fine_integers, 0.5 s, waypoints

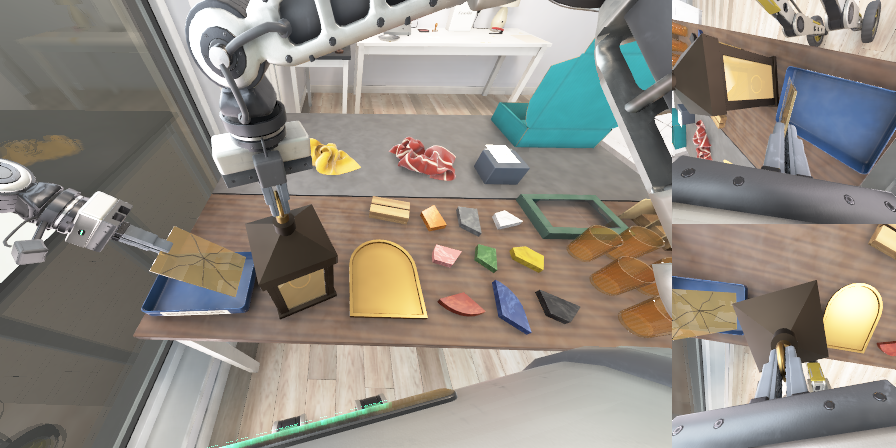R 381 24 1080, 0 0 -100, 18 -98 0, 7. L 421 267 975, -11 -64 -76, 13 75 -65, 2. Base. Head -11 50. Camera 115 -15 1340, 62 -13 -77, -20 -98 0
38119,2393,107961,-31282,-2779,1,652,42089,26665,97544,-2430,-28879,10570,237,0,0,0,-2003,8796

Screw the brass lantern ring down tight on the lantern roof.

38097,2429,107912,-31383,-1063,5,6181,42091,26669,97584,-2428,-28866,10606,0,-1,2,1,-2004,8794
